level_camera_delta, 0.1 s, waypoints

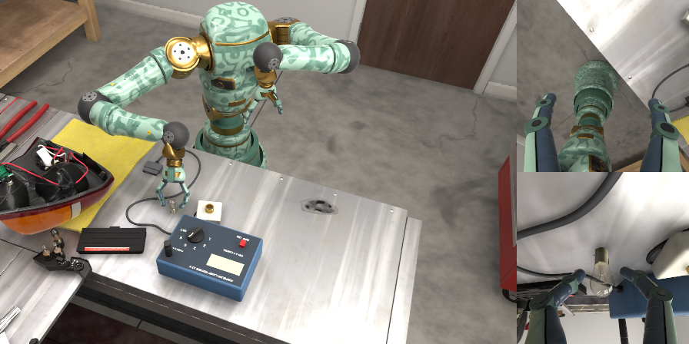R -169 890 726, -4 85 -53, 100 0 -9, 32, tips 0 -22 96, 0 21 97. L 49 748 907, 0 100 0, -90 0 -43, 83, tips 0 50 96, 0 -49 97. Camera 919, 4 72 69, 100 -5 0

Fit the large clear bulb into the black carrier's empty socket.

R500507500501500500499t500500500i500500500 L500500500500500500500
